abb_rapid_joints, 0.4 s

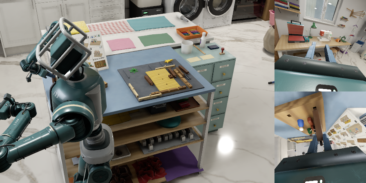R joints -24 120 -14 108 -87 93 -16, 217 -564 159, -62 -44 -65, 57 -82 1, 19. L joints 84 28 -90 137 -6 -94 -92, 455 13 347, 97 -26 0, -26 -97 -1, 30. Torso joints 474. Base. Camera -56 1296 1225, -13 -82 -55, -99 15 0
T_ROB_R: MoveAbsJ [-23.9,119.9,-14.3,107.9,-86.7,92.7,-15.8], vmax, fine, tool0;
T_ROB_R: g_MoveTo 18.8;
T_ROB_L: MoveAbsJ [84.0,28.0,-90.4,136.8,-6.3,-93.8,-92.4], vmax, fine, tool0;
T_ROB_L: g_MoveTo 30.5;
Set_torso [474.2];
Set_base [0.0,0.0,0.0];

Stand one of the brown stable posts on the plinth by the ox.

T_ROB_R: MoveAbsJ [-25.7,119.2,-13.7,107.6,-87.5,92.0,-15.2], vmax, fine, tool0;
T_ROB_R: g_MoveTo 0.2;
T_ROB_L: MoveAbsJ [84.0,27.9,-90.4,136.8,-6.3,-93.8,-92.4], vmax, fine, tool0;
Set_base [-0.1,0.0,0.0];
